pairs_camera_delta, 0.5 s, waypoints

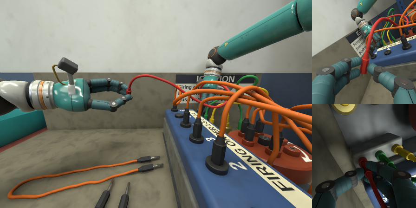R 183 34 428, -27 96 6, -19 1 -98, 0, tips 0 -7 142, 12 11 146, -12 5 145. L -89 -28 299, 85 -7 52, 40 73 -55, 9, tips 0 13 146, 12 -11 146, -12 -13 146. Base. Head -4 13. Camera 1069, 0 -97 -23

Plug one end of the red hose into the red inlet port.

R: position x=+0 y=-1 z=-1 rotation rx=-0.1 ry=+0.0 rz=+0.1 thumb thumb_x=+0 thumb_y=+11 thumb_z=-6 index index_x=+0 index_y=-13 index_z=-6 middle middle_x=+0 middle_y=-7 middle_z=-4 | L: position x=+0 y=+4 z=-1 rotation rx=-0.1 ry=+0.0 rz=-0.1 grip=-9 thumb thumb_x=+0 thumb_y=-7 thumb_z=-2 index index_x=+0 index_y=+9 index_z=-4 middle middle_x=+0 middle_y=+4 middle_z=-1
